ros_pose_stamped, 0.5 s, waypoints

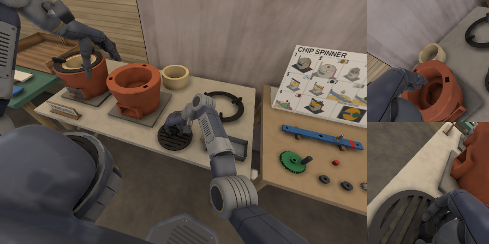R 446 271 24, 0 0 -100, -16 99 0, 31, tips 15 24 124, 21 70 125, 4 70 125, -12 71 122, -28 72 109. L 369 472 353, 0 0 -100, -100 0 0, 96, tips 15 12 123, 21 -106 124, 4 -106 125, -13 -107 122, -28 -104 102. Base. Camera 100 40 601, 56 30 -77, 47 -88 0
right_pose: {position: {x: 0.4457, y: 0.2708, z: 0.0240}, orientation: {x: 0.082, y: -0.997, z: 0.001, w: 0.002}}
right_gripper: {position: 0.0311}
right_thumb: {thumb_x: 0.0151, thumb_y: 0.0240, thumb_z: 0.1238}
right_index: {index_x: 0.0210, index_y: 0.0701, index_z: 0.1251}
right_middle: {middle_x: 0.0041, middle_y: 0.0703, middle_z: 0.1250}
right_ring: {ring_x: -0.0124, ring_y: 0.0706, ring_z: 0.1217}
right_little: {little_x: -0.0278, little_y: 0.0722, little_z: 0.1093}
left_pose: {position: {x: 0.3691, y: 0.4720, z: 0.3526}, orientation: {x: 0.707, y: -0.707, z: 0.000, w: 0.002}}
left_gripper: {position: 0.0960}
left_thumb: {thumb_x: 0.0151, thumb_y: 0.0121, thumb_z: 0.1231}
left_index: {index_x: 0.0211, index_y: -0.1057, index_z: 0.1242}
left_middle: {middle_x: 0.0040, middle_y: -0.1062, middle_z: 0.1253}
left_ring: {ring_x: -0.0125, ring_y: -0.1069, ring_z: 0.1216}
left_little: {little_x: -0.0281, little_y: -0.1044, little_z: 0.1022}
base: {forward: 0.0000, left: 0.0000, turn_left: 0.000}

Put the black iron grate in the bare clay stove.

right_pose: {position: {x: 0.4454, y: 0.2699, z: 0.0251}, orientation: {x: 0.082, y: -0.997, z: 0.001, w: 0.002}}
right_gripper: {position: 0.0256}
right_thumb: {thumb_x: 0.0154, thumb_y: 0.0240, thumb_z: 0.1240}
right_index: {index_x: 0.0210, index_y: 0.0693, index_z: 0.1248}
right_middle: {middle_x: 0.0041, middle_y: 0.0702, middle_z: 0.1248}
right_ring: {ring_x: -0.0124, ring_y: 0.0706, ring_z: 0.1218}
right_little: {little_x: -0.0276, little_y: 0.0719, little_z: 0.1092}
left_pose: {position: {x: 0.3692, y: 0.4720, z: 0.3525}, orientation: {x: 0.707, y: -0.707, z: 0.000, w: 0.001}}
